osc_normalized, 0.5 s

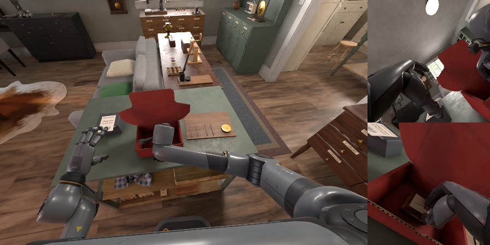R 521 80 54, 2 2 -100, 100 9 2, 21, tips 17 28 122, 25 64 123, 6 66 123, -15 70 120. L 423 289 192, 82 -12 -56, -56 8 -83, 96, tips 17 13 122, 29 -106 123, 6 -107 125, -18 -107 121. Base. Head -4 50. Camera 125 -6 650, 64 -4 -77, -7 -100 0

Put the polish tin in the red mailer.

[0.006, -0.132, 0.390, 0.000, -0.001, -0.082, -0.49, -0.008, -0.189, 0.018, 0.017, 0.180, 0.008, 0.000, 0.156, 0.005, -0.009, 0.132, 0.005, 0.000, 0.000, 0.000, 0.000, 0.000, 0.000, -1.00, 0.000, 0.000, 0.000, 0.000, 0.000, 0.000, 0.000, 0.000, 0.000, 0.000, 0.000, 0.000, 0.000, 0.000, 0.000, 0.000, 0.000]
